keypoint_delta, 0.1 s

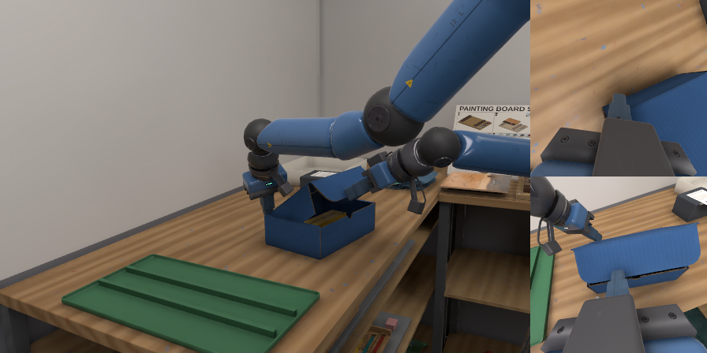R 187 254 968, -62 53 58, 68 0 73, 0. L -3 319 1057, 4 89 45, 93 -20 30, 0. Base. Camera 394, -1 21 98, 100 3 0

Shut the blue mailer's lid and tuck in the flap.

R497521503492482505491483505 L502500499503501500503501500 B500500500
